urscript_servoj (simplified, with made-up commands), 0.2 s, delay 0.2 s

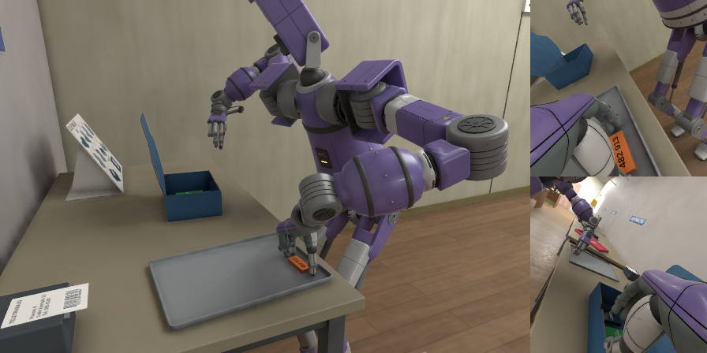R joints 83 142 -91 125 -7 57 65, 197 -382 972, 22 26 -94, 60 72 35, 34, tips 15 22 124, 23 71 125, 6 71 125, -10 40 66. L joints 90 76 -82 114 114 -62 -72, 346 231 820, -10 0 -100, 15 99 -2, 75, tips 15 -2 124, 24 -92 125, 7 -92 125, -10 -40 66. Torso joints 385. Base. Camera 832 754 1230, -57 -77 -29, -80 60 -1
right: servoj([1.4456, 2.4821, -1.5908, 2.1893, -0.1299, 0.9980, 1.1409])
right: rq_move(165)
right: set_thumb([0.015, 0.022, 0.124])
right: set_index([0.023, 0.071, 0.125])
right: set_middle([0.006, 0.071, 0.125])
right: set_ring([-0.010, 0.040, 0.066])
left: servoj([1.5728, 1.3203, -1.4367, 1.9919, 1.9900, -1.0896, -1.2616])
left: rq_move(56)
left: set_thumb([0.015, -0.002, 0.124])
left: set_index([0.024, -0.092, 0.125])
left: set_middle([0.007, -0.092, 0.125])
left: set_ring([-0.010, -0.040, 0.066])
set_torso([0.385])
set_base([0.000, 0.000, 0.0000])

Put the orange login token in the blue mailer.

right: set_middle([0.006, 0.070, 0.125])
left: servoj([1.5734, 1.3204, -1.4363, 1.9923, 1.9902, -1.0902, -1.2608])
left: rq_move(101)
left: set_thumb([0.015, -0.011, 0.124])
left: set_index([0.024, -0.081, 0.125])
left: set_middle([0.007, -0.083, 0.125])
